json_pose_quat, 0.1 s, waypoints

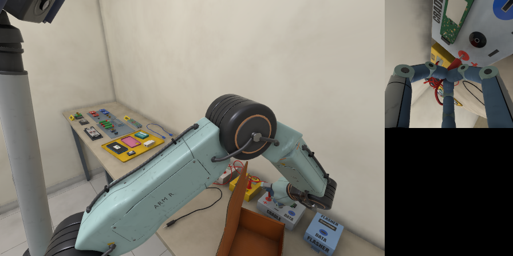R 584 -82 85, 39 60 -69, -92 19 -35, 2, tips 0 -10 132, 3 3 129, -11 6 134. Base. Camera -26 -288 629, 61 67 -43, 74 -67 1
{"arm": {"position": [0.584, -0.082, 0.085], "rotation": [0.380, -0.630, 0.671, 0.092], "gripper": 0.002, "thumb": [0.000, -0.010, 0.132], "index": [0.003, 0.003, 0.129], "middle": [-0.011, 0.006, 0.134]}, "base": [0.000, 0.000, 0.000]}

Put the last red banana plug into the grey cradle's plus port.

{"arm": {"position": [0.584, -0.081, 0.069], "rotation": [0.377, -0.630, 0.673, 0.094], "gripper": 0.000, "thumb": [0.000, -0.001, 0.127], "index": [-0.003, -0.001, 0.124], "middle": [0.003, -0.002, 0.123]}}
